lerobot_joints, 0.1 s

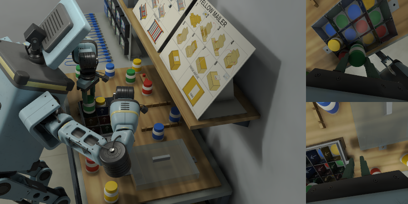R joints 142 82 -100 137 -77 97 -104, 335 -341 131, 0 0 -100, -34 -94 0, 18. L joints 127 -2 -79 107 102 -98 -134, 311 -85 162, 0 0 -100, -91 -42 0, 46. Torso joints 387. Base. Camera -316 -1271 1208, 51 59 -62, 79 -60 8
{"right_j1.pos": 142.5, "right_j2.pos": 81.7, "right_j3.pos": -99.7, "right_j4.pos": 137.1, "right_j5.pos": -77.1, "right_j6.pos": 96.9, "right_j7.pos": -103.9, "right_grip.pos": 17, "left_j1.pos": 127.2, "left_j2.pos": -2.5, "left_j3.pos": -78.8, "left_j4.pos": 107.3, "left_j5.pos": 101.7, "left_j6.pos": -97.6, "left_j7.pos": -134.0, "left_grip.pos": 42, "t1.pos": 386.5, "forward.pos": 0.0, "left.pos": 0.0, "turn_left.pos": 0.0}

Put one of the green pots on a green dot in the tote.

{"right_j1.pos": 142.5, "right_j2.pos": 81.7, "right_j3.pos": -99.7, "right_j4.pos": 137.1, "right_j5.pos": -77.1, "right_j6.pos": 96.9, "right_j7.pos": -103.9, "right_grip.pos": 17, "left_j1.pos": 126.9, "left_j2.pos": -2.3, "left_j3.pos": -79.0, "left_j4.pos": 107.6, "left_j5.pos": 101.4, "left_j6.pos": -97.5, "left_j7.pos": -133.8, "left_grip.pos": 33, "t1.pos": 386.6, "forward.pos": 0.0, "left.pos": 0.0, "turn_left.pos": 0.0}
